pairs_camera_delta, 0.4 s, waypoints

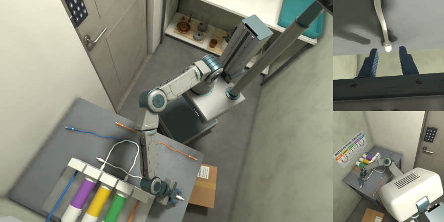R 55 432 887, 55 54 64, 40 -84 37, 37. Base. Camera 1004, 10 -36 -93

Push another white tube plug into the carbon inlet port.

position x=+6 y=+9 z=+11 rotation rx=-0.3 ry=+0.0 rz=+0.2 | base forward=+0 left=+0 turn_left=-0.1
